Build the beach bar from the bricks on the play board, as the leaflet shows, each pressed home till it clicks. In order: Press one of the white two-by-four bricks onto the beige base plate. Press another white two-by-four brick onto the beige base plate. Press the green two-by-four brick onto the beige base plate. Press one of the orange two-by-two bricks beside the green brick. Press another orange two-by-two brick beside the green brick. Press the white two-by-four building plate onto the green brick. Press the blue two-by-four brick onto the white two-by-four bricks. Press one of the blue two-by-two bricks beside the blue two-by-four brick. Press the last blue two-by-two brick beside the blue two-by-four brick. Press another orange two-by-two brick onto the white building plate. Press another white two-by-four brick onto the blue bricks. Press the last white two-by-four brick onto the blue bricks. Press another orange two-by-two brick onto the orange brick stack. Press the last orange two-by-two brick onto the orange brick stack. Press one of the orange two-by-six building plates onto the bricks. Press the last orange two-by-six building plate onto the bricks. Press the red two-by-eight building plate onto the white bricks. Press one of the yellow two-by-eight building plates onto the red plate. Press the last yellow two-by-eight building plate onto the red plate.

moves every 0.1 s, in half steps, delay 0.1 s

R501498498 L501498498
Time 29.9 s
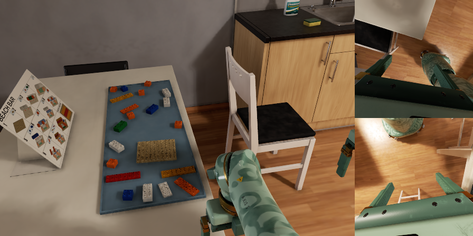C535 R617645389500600501402500481110e689599394 L525653347500600500598500519110e536590275

hold
B501499502
R500500500 L500500500 B503497505
B504496507
B505495509
B506493512
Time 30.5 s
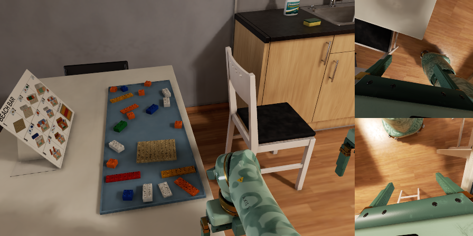C535 R617645390500600501402500479110e688599395 L525653346500600500598500521110e537590275

B507491514
B509490516
B510490518
B511488521
B512487523
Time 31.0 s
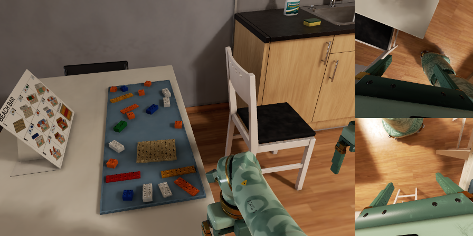C535 R614645393500600501404500474110e686599402 L525653344500600500596500526110e541590274

B514486525
B515484526
B516483529
B517482531
R501498498 B518481533
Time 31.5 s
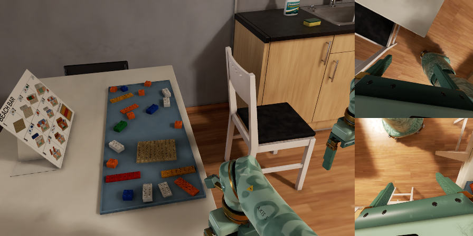C535 R610645398500600501406500465110e680599414 L526653341500600500593500536110e548590273

B519480534
B520479536
B521478538
B522478539
B523477541
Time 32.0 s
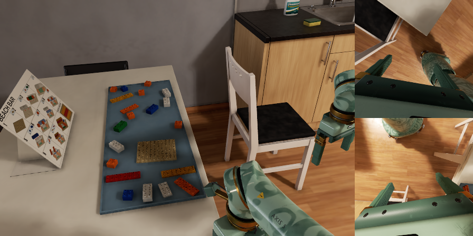C535 R603644405500600501412500453110e671599429 L528653337500600500588500547110e558590272

B524476542
B524475544
B525474545
B525474546
B526473547
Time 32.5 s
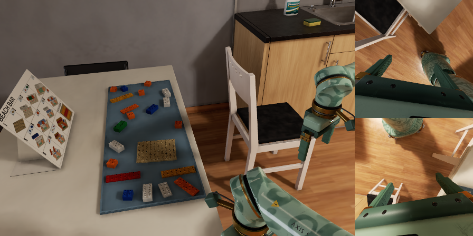C535 R594644411499600501420500439110e658599446 L530653333500600500580500561110e570590273

B527473547
B528472549
B528472549
B528471550
B528471551
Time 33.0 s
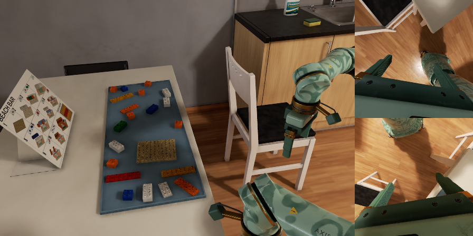C535 R584645417499600500431500428110e639599462 L532653329500600500569500572110e583590277

B529471551
B529471551
B529470552
B528471551
B529471551
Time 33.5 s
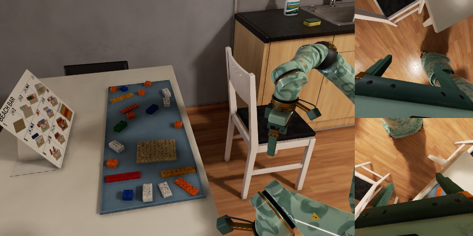C535 R570645421499600500447500415110e617599475 L537653325500600500553500585110e596590283

B529471551
B529471552
B528471551
B528471550
B528472549
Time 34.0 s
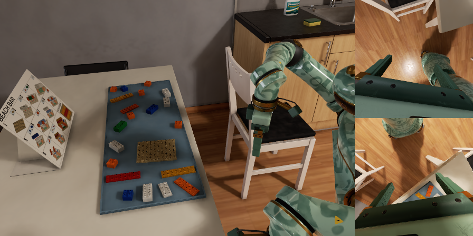C535 R556645422499600500464500407110e593599484 L542653321500600500536500593110e608590291

B528472549
B527473548
B526473547
B525474546
B525474546
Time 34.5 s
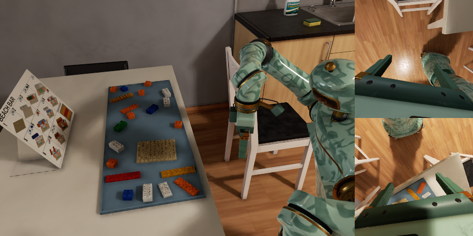C535 R544644420499600500480500402110e569599488 L547653319500600500520500598110e617590301

B525475544
B524475542
B523476541
B522477540
B522478539
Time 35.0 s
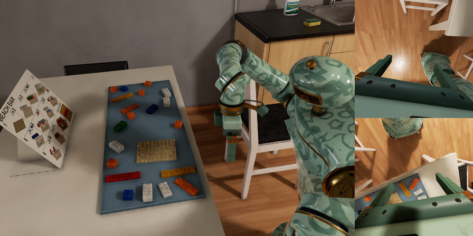C535 R533645418499600500496500400110e547599489 L552653318500600500504500600110e624590311

B521479537
B519480535
B518481533
B517482531
B516483529
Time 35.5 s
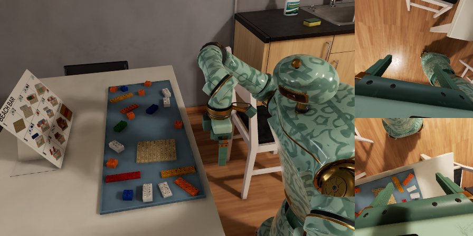C535 R524644414499600500509500400110e528599486 L556653318500600500491500600110e628590320

B515484528
B514485526
B513486524
B512487521
B511489519
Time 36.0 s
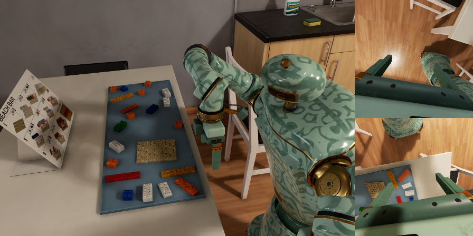C535 R519645411499600500517500402110e515599483 L559653318500600500483500598110e631590327

B509490517
B508491515
B507493512
B506494510
B504495508
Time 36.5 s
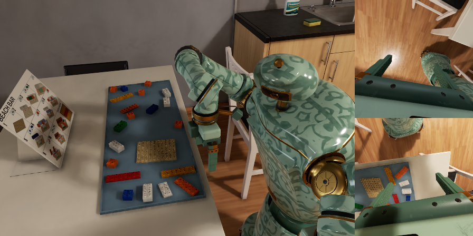C535 R515645409499600500523500403110e507599480 L561653318500600500477500597110e632590332

B503497505
B501499503
hold
hold
hold
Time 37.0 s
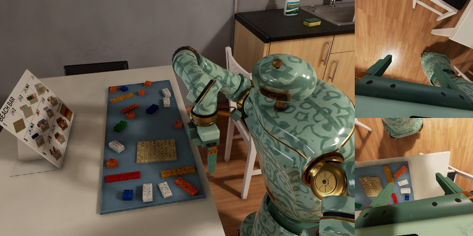C535 R514645408499600500525500403110e505599479 L562653318500600500475500597110e633590333

hold
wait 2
R477516507500524500487
R452534513500550500472
R439546515500564500500
R437548516500566500485
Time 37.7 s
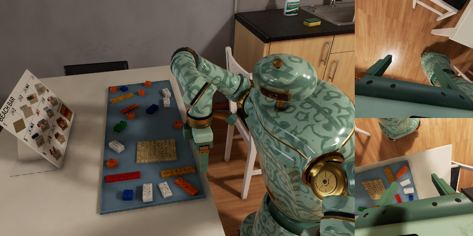C535 R511647408499600500514500401089e503601481 L562653318500600500475500597110e633590333

R437548516500568500500
R437546516500568500491
R435546516502568501500
R435546516502568501500
R435546516499568502500
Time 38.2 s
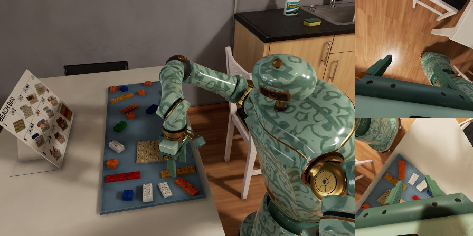C535 R493660413500600500449500414058e498609485 L562653318500600500475500597110e633590333

R437548516499568502500
R439548517500566500500
R439552515500566500500
R445556514499566502500
R455558512501564503500
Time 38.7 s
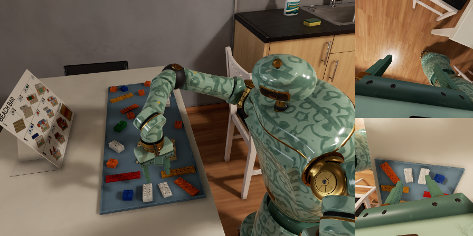C535 R476673417501600500409501459058e493619487 L562653318500600500475500597110e633590333

R472552507501546503500
R490542502499524502500
R500524500500510500500
R502508501
hold
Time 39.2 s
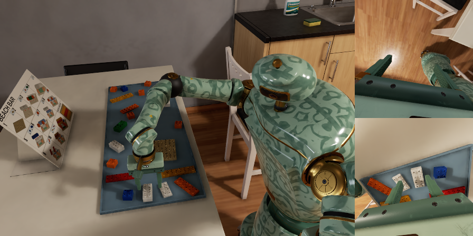C535 R470686419500600500400500493058e491627488 L562653318500600500475500597110e633590333

hold
R500498500
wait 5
R502498501
hold
hold
R490518511499500502494
R482536520
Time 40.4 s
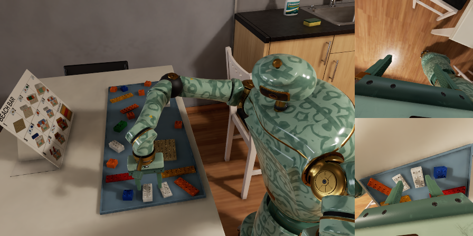C535 R470686419500600500400500493058e491627488 L562653318500600500475500597110e633590333

R485542517500498500500
R495534506
R501518498
hold
R500500500
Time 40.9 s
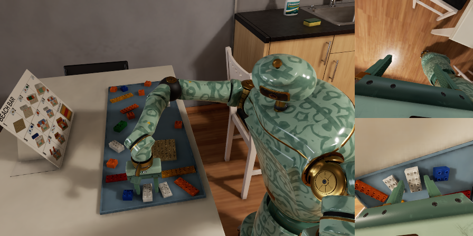C535 R467694422500600500400500492052e490631489 L562653318500600500475500597110e633590333

R502500501500500500460
R502498501500500500460
R502498501500500500460
R500498500500500500490
R500498500500500500490
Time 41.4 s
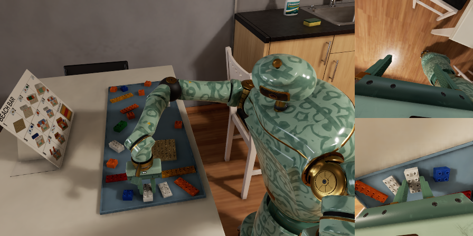C535 R467694421500600500400500492030e490632489 L562653318500600500475500597110e633590333

R502498501500500500490
hold
hold
hold
R500500500
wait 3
R504474511500516500500
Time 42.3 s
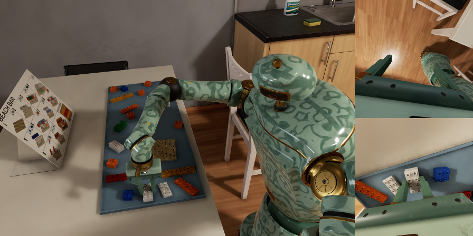C535 R467694421500600500400500492030e490632489 L562653318500600500475500597110e633590333

R508450526500534500500
R513448548500552500500
R517466566500560500500
R519480576501564498500
R520484578501566498500
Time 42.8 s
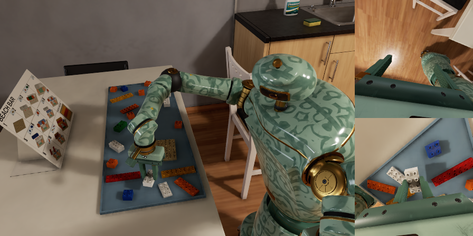C535 R470685432499600499405500530030e491627499 L562653318500600500475500597110e633590333

R520486578501566498500e512510577
R520488578503566499500e517510577
R520490578503566499500
R522490579503564499500
R522492579500564500500
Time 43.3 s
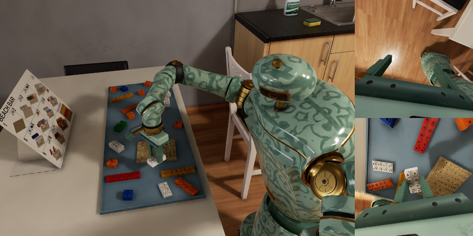C535 R474682450500600500433500574030e495629520 L562653318500600500475500597110e633590333

R521496581501566498500
R517508575501564498500
R516520563503560499500
R512530539503540499500
R506530516500520500500
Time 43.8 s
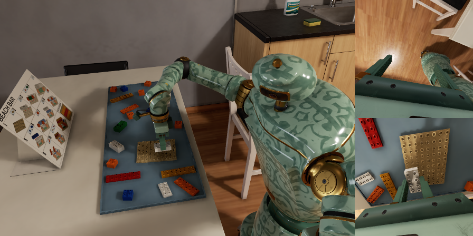C535 R480684470500600500488500599030e503632537 L562653318500600500475500597110e633590333

R501520503500506500500
hold
hold
R502498501500500500500
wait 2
R502510501500502500500
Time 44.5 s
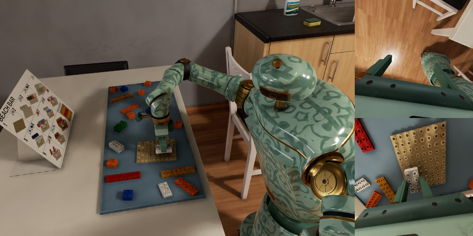C535 R480688471500600500493500600030e504635539 L562653318500600500475500597110e633590333

R503518499
R503514499500502500500
R502504501
R502500501
hold
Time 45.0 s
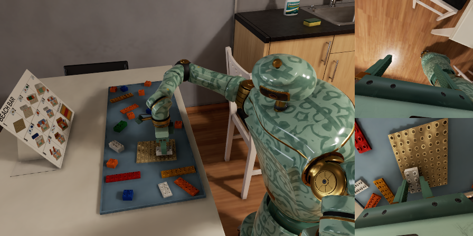C535 R480690471500600500494500600030e504636539 L562653318500600500475500597110e633590333

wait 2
R502500501
R502502501
R500506500
R500508500
R500510500
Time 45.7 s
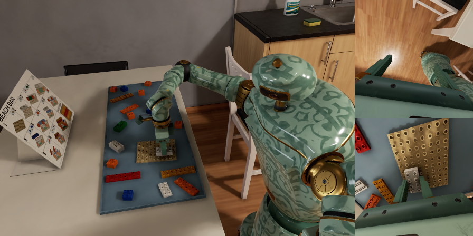C535 R480691471500600500494500600030e504637539 L562653318500600500475500597110e633590333

R502510501
R502510501
R502498501
hold
hold
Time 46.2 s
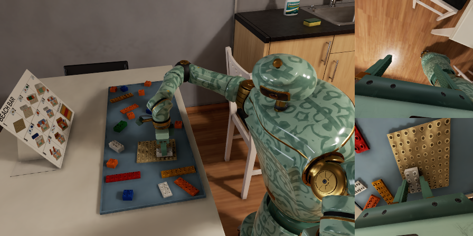C535 R480692471500600500494500600030e504637539 L562653318500600500475500597110e632590333

hold
R500498500
hold
R500500500
R502500501
R504500502
R505502503
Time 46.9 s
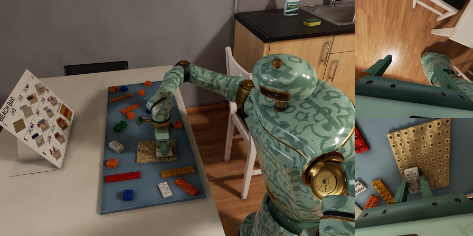C535 R480692471500600500494500600030e504637539 L562653318500600500475500597110e633590333

R504502500
R502502496
R499502497
R496502503
R497504505
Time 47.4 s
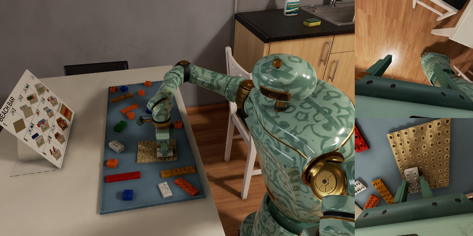C535 R480692471500600500494500600030e504637539 L562653318500600500475500597110e632590333

R501508503
R502512501
R502518501
R502522501
R502526501
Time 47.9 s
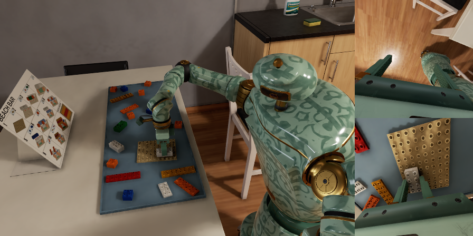C535 R480692471499600500494500600030e504638540 L562653318500600500475500597110e632590333

R502526501
R502530501
R500500500
hold
hold
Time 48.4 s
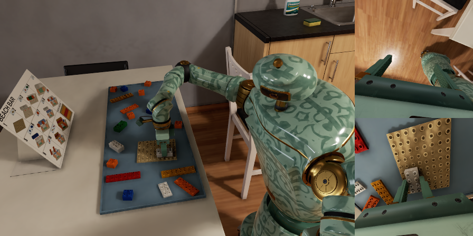C535 R480693471500600500494500600030e504638540 L562653318500600500475500597110e632590333

hold
hold
hold
R502500501500500500514
hold
hold
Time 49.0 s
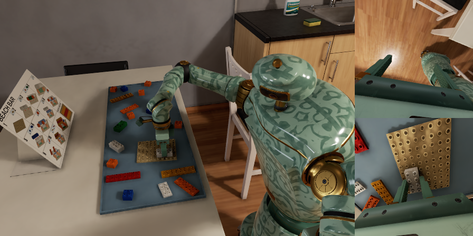C535 R480693471500600500494500600039e504638540 L562653318500600500475500597110e633590333

hold
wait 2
R501492503500502500500
R502464510500508500500
R500442527500518500504
R499446566500532500500
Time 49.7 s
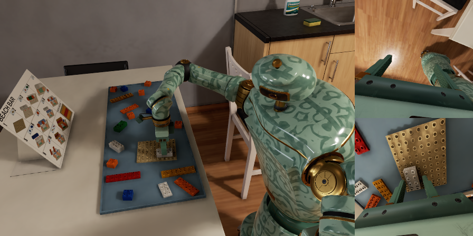C535 R480690472500600500496500600044e505637540 L562653318500600500475500597110e633590333

R497468603500546500504
R499484623500552500500
R500494626501552498503
R499496628503554499500
R497498627503554499500
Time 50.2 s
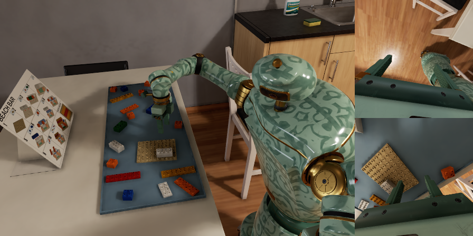C535 R480682500500600499539501592055e521637556 L562653318500600500475500597110e633590333

R499498628503552499500
R499496628503552499500
R499496628502554501500
R497496627502554501503
R497496627503552499500
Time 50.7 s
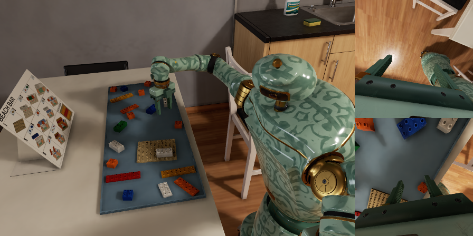C535 R480681533499600499577501564055e540642567 L562653318500600500475500597110e633590333

R497498627503552499500
R498500625503552499500
R498504621502550501500
R497514603502544501500e510510503 Le498500499
R500526580503536499500
